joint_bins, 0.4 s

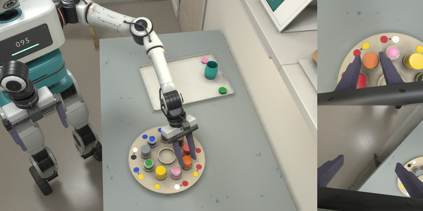R joints 115 25 -95 87 -68 97 -117, 466 -100 313, 0 0 -100, 0 100 0, 128. L joints 89 32 -112 54 -86 44 18, 717 299 70, 46 -5 -88, -12 -99 0, 45. Torso joints 382. Camera 1108 -157 1123, -49 39 -78, 62 79 1

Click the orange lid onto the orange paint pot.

128 128 128 128 128 128 128 255 130 127 129 126 130 132 126 90 128
